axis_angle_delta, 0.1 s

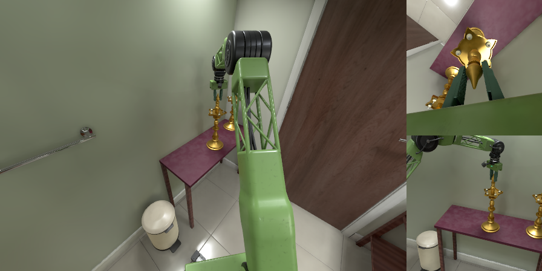R 983 -67 1113, 0 0 -100, -11 99 0, 31. Base. Head -9 35. Camera 27 182 1504, 81 -12 -58, -15 -99 0

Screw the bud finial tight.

position: 0.1 0.0 0.0; rotation: 0.00 0.00 1.00 2.5; gripper: 4.6
base: 0.0 0.0 0.0
head: 0.1 0.0
